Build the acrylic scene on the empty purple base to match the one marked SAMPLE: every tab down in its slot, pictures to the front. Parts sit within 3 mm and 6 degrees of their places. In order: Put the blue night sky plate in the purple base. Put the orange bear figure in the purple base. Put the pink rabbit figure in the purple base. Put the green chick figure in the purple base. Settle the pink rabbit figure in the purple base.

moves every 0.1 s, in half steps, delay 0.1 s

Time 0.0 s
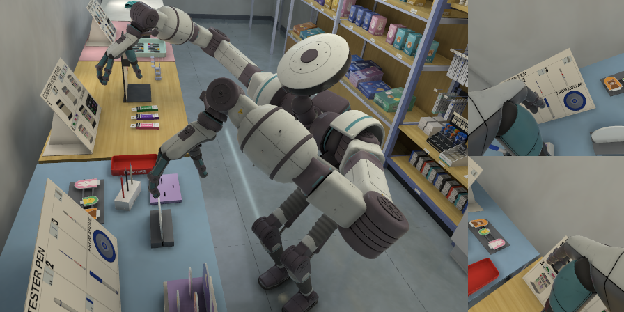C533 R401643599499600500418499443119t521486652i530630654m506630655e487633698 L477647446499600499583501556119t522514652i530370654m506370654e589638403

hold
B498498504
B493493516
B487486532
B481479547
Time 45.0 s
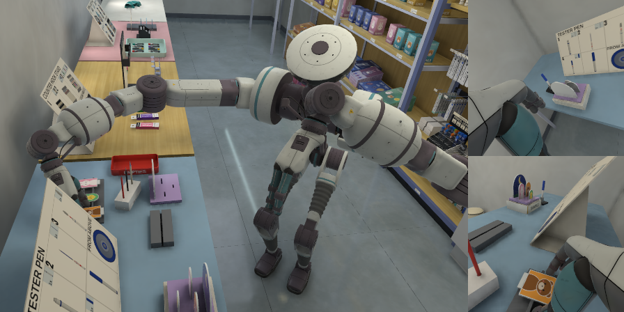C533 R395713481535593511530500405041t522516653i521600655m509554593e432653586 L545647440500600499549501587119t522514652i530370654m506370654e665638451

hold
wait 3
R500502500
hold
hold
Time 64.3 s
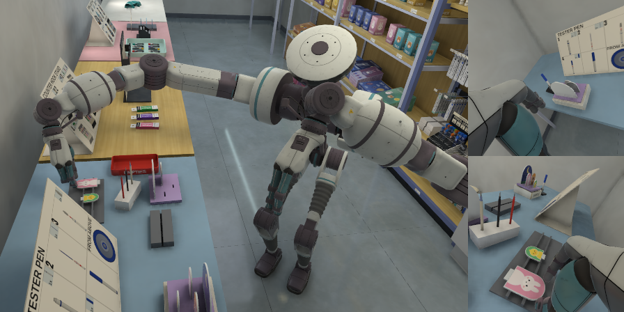C533 R373709517516599504528500404018t521531653i523585654m508554593e429644619 L545647440500600499549501587119t522514652i530370654m506370654e665638451

R494506498498500504500
R496508498
R498510500
R498510500
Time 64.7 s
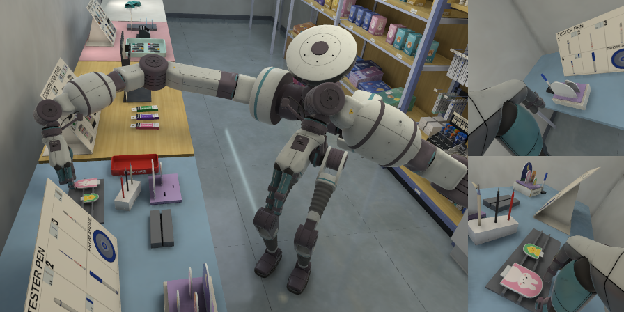C533 R372711517514599503528499404018t521531653i523585654m508554593e429644619 L545647440500600499549501587119t522514652i530370654m506370654e665638451

R500510500
R500510500
R500512500
R500512500
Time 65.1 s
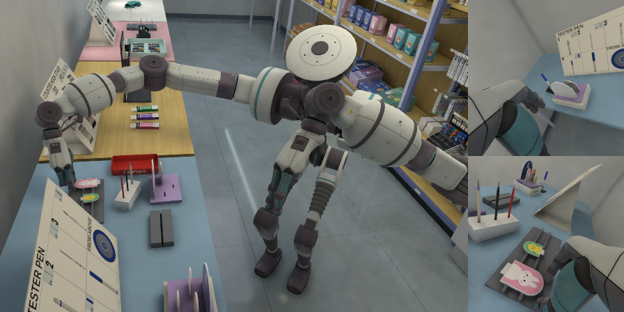C533 R371713517514599503528499404018t521531653i523585654m508554593e428645618 L545647440500600499549501587119t522514652i530370654m506370654e665638451

R500500500
Rt500500501
hold
hold
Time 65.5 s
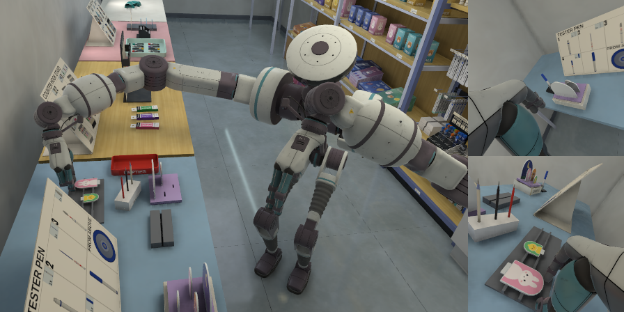C533 R371713517514599504528500404018t521531653i523585654m508554593e429645618 L545647440500600499549501587119t522514652i530370654m506370654e665638451

hold
hold
R504500502t501499500
R508500504
R512500503
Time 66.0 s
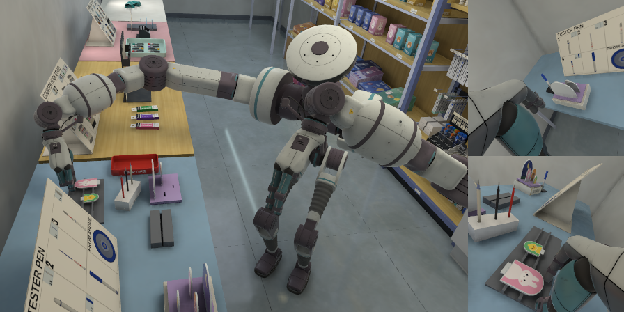C533 R372713517514599504528500404018t521531654i523585654m508554593e429645619 L545647440500600499549501587119t522514652i530370654m506370654e665638451

R512500503
R514500503
R512500503
R508500504
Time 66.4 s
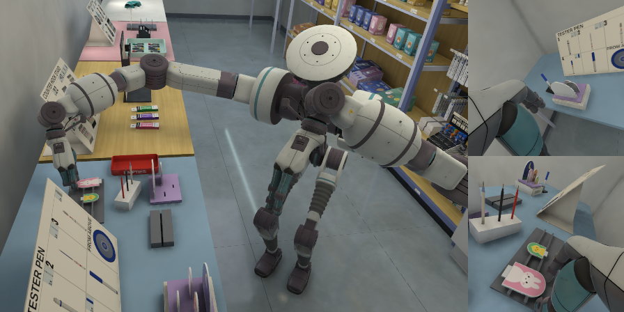C533 R374713517513599504528500404019t522530654i523585654m508554593e429644622 L545647440500600499549501587119t522514652i530370654m506370654e665638451

hold
hold
hold
R500496498t500496500i499504501
R498492498t500492499i499508500
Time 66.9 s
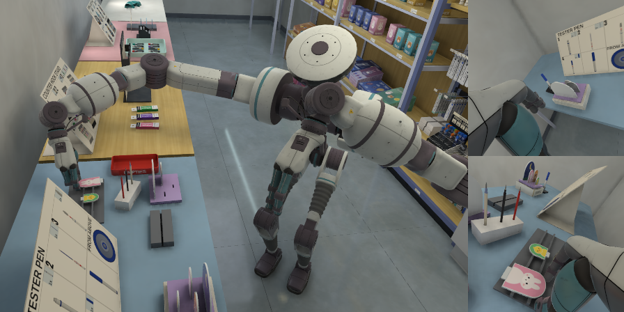C533 R375713518514599503528499404019t522530654i523585654m508554593e429644623 L545647440500600499549501587119t522514652i530370654m506370654e665638451

R496486498t500490500i499510500
R496482500t500490500i499511500
R500482500502500498500t500491500i500509500
R504484502502500494500i500506500
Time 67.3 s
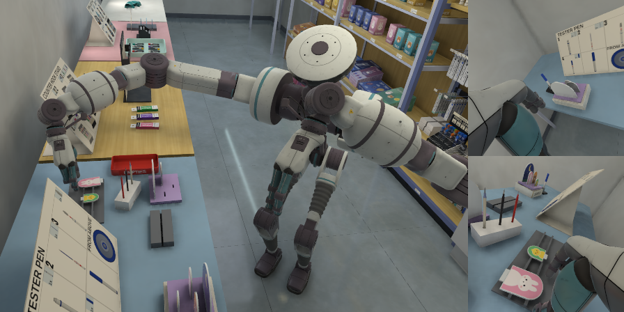C533 R375710518514599504528499404037t522519653i522597655m508554593e429643623 L545647440500600499549501587119t522514652i530370654m506370654e665638451

R510490503503500490500t500497500
R512496505503500488500
R514500503503500488500
R516500503503500488500
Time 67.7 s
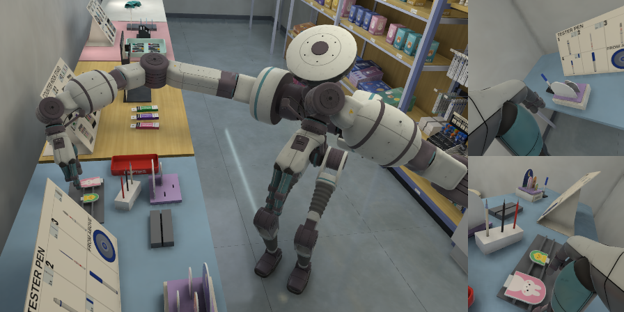C533 R377708518520598505528500404043t522514653i522601655m508554593e429643621 L545647440500600499549501587119t522514652i530370654m506370654e665638451

R516498505505500486500
R516498505505500486500
R516500503505500488500
R514500503503500488500
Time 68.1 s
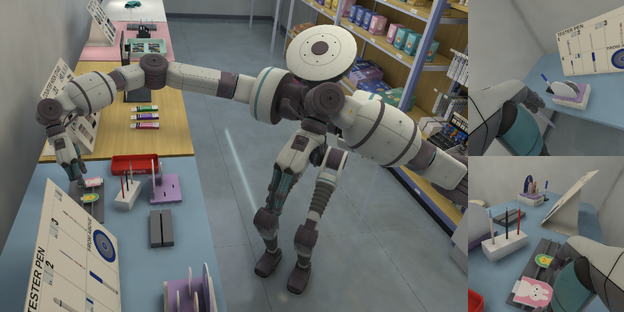C533 R381707520530595508528500404043t522514653i522601655m508554593e429644620 L545647440500600499549501587119t522514652i530370654m506370654e665638451

R510500503503500490500
R506500504
R504500502502500498500
hold
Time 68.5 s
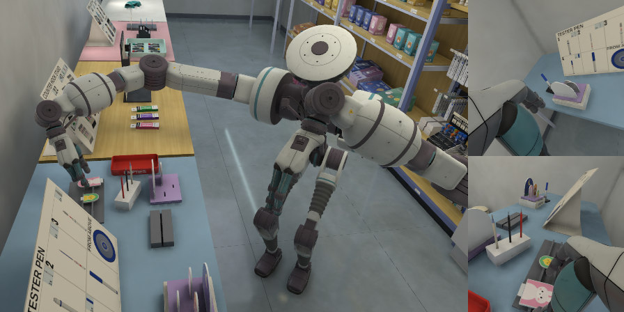C533 R383708520535593510528500404043t522514653i522601655m508554593e429644619 L545647440500600499549501587119t522514652i530370654m506370654e665638451

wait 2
Rt500502500i500499500
R500502500t500508500i500494500m500500498
R500506500t500502500i500498500m500500501
R500510502500498500500t500499500m500500501
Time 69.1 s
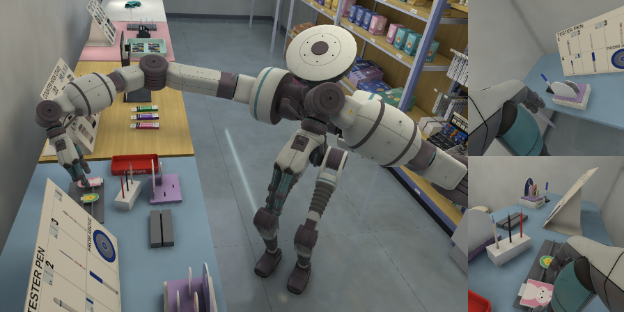C533 R384708520536593511528500404037t521519653i522598655m508554592e429644619 L545647440500600499549501587119t522514652i530370654m506370654e665638451

R500510502m500500501
R500510502500498500500
R500512502
R500512500
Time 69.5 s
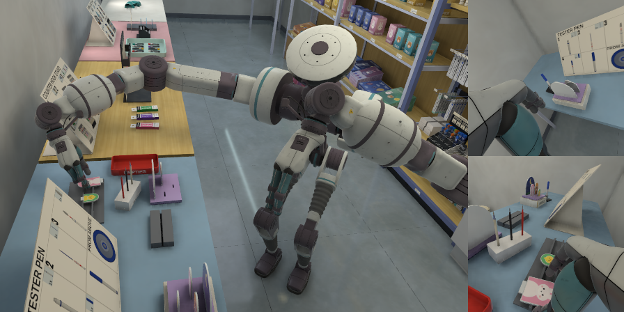C533 R384710521535593511529500404040t521516653i522599655m508554593e428645618 L545647440500600499549501587119t522514652i530370654m506370654e665638451

R500512500
R500510500
R500510500
R500510500
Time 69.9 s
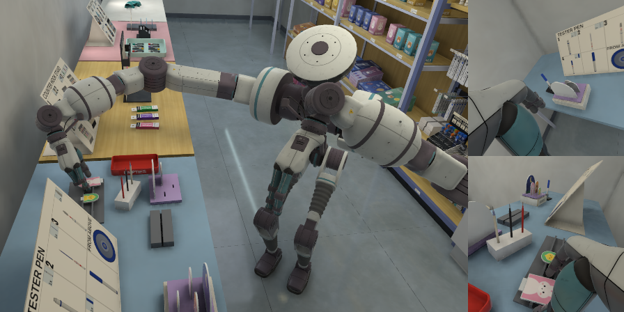C533 R384712521535593511529500404040t521516653i522599655m508554593e428646618 L545647440500600499549501587119t522514652i530370654m506370654e665638451

R500510500
R500500500
Ri499501500
hold
hold
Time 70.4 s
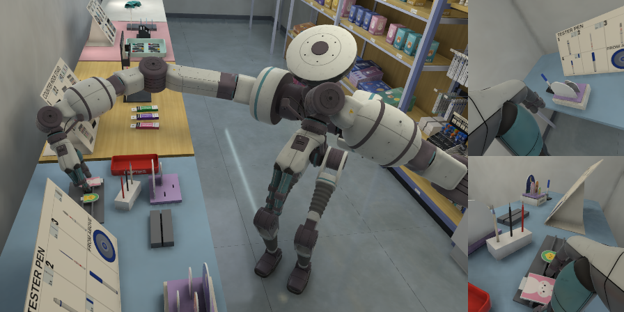C533 R384713521536593511529500404040t521516653i522599655m508554593e428646618 L545647440500600499549501587119t522514652i530370654m506370654e665638451

Ri500501500
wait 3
R500502500
hold
hold
Rt500502500i500498500
Rt500506500i500495500
Rt500509500i501491500
Rt499500500i500497500
Rt500503499i500495499m500500499
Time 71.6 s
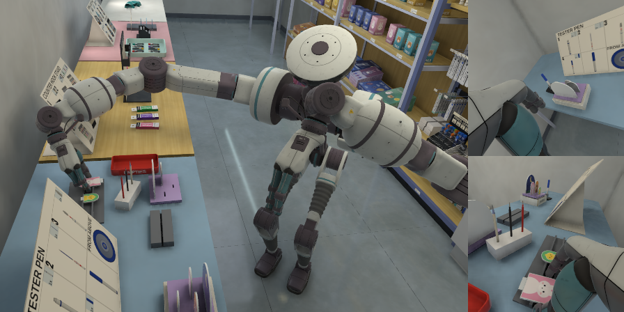C533 R384713521535593511529500404032t522522653i522595655m508554593e428646618 L545647440500600499549501587119t522514652i530370654m506370654e665638451

Rt500507499i500492499m500500496
Rt501512499i501489499
Rm500500496
Rt501510499i502489499m500500496
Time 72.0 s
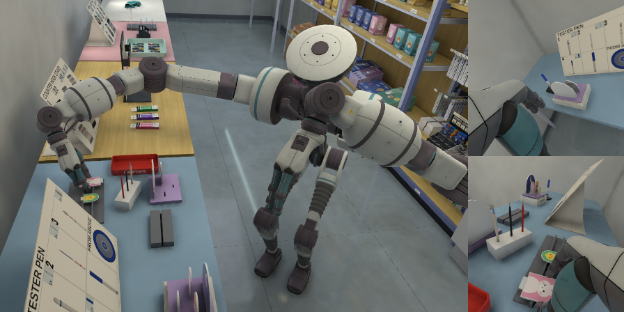C533 R384713521536593511529500404029t521525653i522593655m508554589e428646618 L545647440500600499549501587119t522514652i530370654m506370654e665638451

Ri501488498m500500496
Rm500500496
Rm500500496
hold
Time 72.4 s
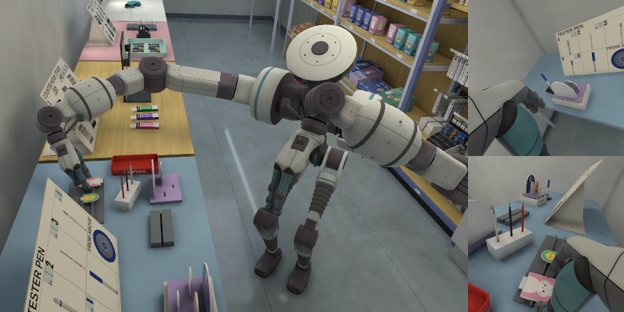C533 R384713521535593511529500404028t522525653i522592654m508555584e428646618 L545647440500600499549501587119t522514652i530370654m506370654e665638451

Rt500510498m500500496
R500494500500500502500
R498486500498500506500
R494480498493500516500m500501498
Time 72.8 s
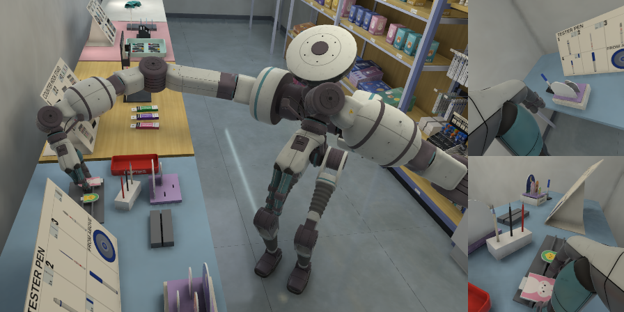C533 R384713521535593511529500404029t521524653i522592654m509555580e428646618 L545647440500600499549501587119t522514652i530370654m506370654e665638451

R492480498491500526500
R490480499490500533500
R490482499488502537500
R490484499488502537500
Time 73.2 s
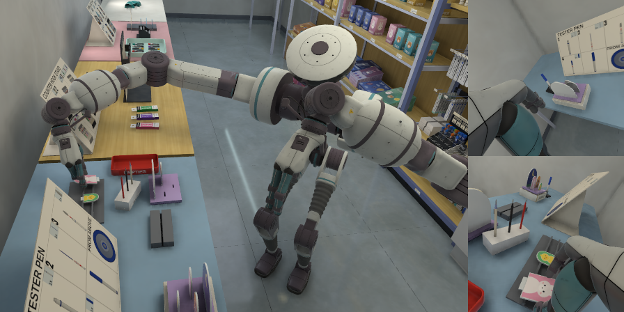C533 R381709520516599505529500404029t521524653i522592654m509556578e429643626 L545647440500600499549501587119t522514652i530370654m506370654e665638451

R490486499488500537500
R490490499488500537500
R492496498490500533500
R498504500493500522500
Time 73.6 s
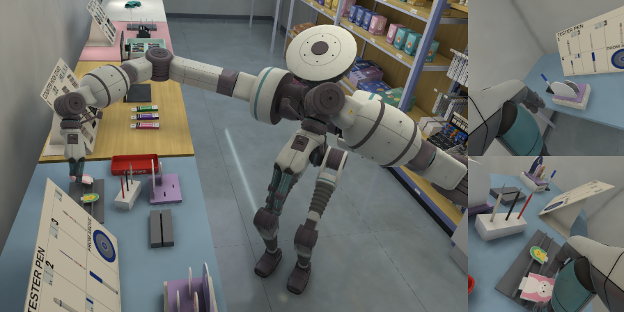C533 R377706519489599497528500404029t521524653i522592654m509556578e430642638 L545647440500600499549501587119t522514652i530370654m506370654e665638451

R502512500495500512500
R504512502498500500500
R506504502502500492500
R508494502505500482500
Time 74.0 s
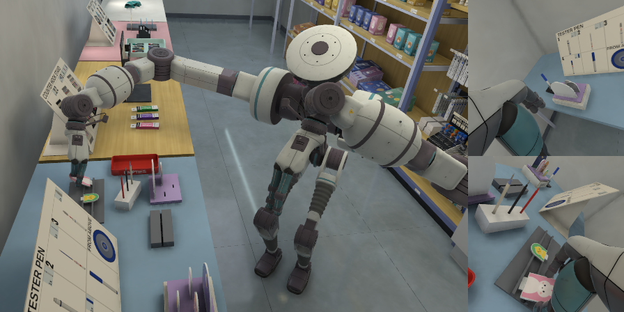C533 R377708519483598495528500404029t521524653i522592654m509556578e431644643 L545647440500600499549501587119t522514652i530370654m506370654e665638451

R510488503509500474500
R512486503510500469500
R512486503510500469500
R512488503508500470500
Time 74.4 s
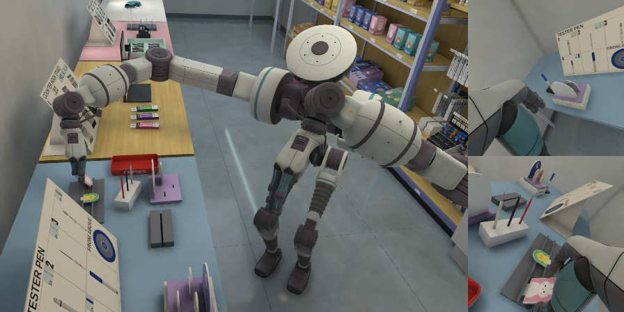C533 R380705520501600500528500404029t520524653i522592654m509556578e430642638 L545647440500600499549501587119t522514652i530370654m506370654e665638451

R512490503509500472500
R506486502507500480500
R500484500505500488500
R496482498
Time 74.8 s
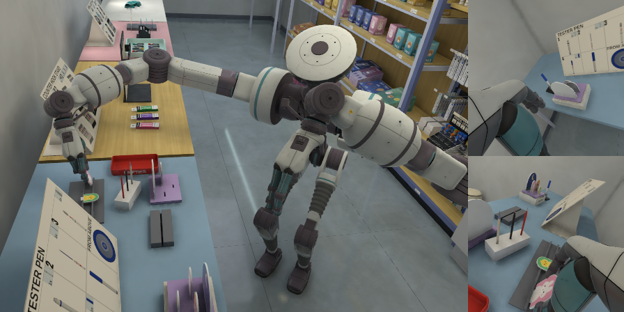C533 R383703521518598505528499404029t520524653i522592654m509556578e430641631 L545647440500600499549501587119t522514652i530370654m506370654e665638451

R496484498
hold
hold
hold
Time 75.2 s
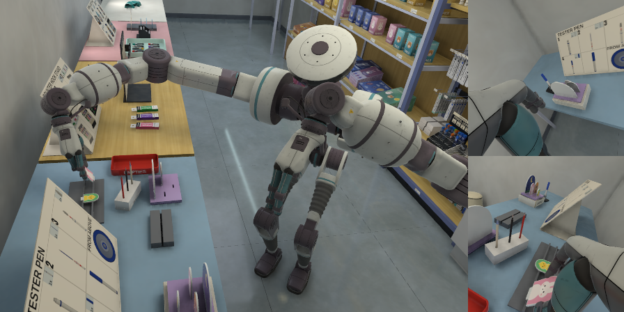C533 R383700521520598506528500404029t521524653i522592654m509556578e430640629 L545647440500600499549501587119t522514652i530370654m506370654e665638451

R500490500t502513498i501488498
R504474500t502515498i502485498
R510450499498500504500
R518432499498500506500t502516497
R530418500497500510500
